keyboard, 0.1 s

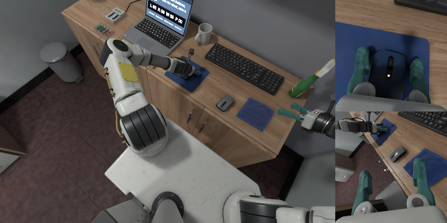R 437 551 253, -51 50 70, 86 30 41, 72. L 141 770 603, 49 72 50, 72 -1 -69, 72. Camera 794, 0 91 40, 100 0 0

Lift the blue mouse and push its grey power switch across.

L> a2 r15 s1
